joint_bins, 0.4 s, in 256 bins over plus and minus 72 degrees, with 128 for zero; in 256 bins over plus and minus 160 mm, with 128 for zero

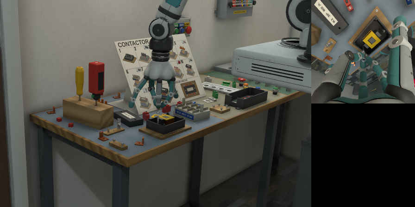R joints -26 35 121 0 24 -143, 451 189 109, 0 0 -100, -98 21 0, 7, tips 0 -10 146, 100 -32 140, 7 10 147, -7 10 147, -89 -29 145. Torso joints 784. Base. Camera -470 1220 548, 64 -71 -30, -73 -68 4

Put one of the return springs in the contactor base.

128 131 128 128 126 128 0 128 128 128 128 128 128 128 128 128 128 128 128 128 128 128 128 128 128 128
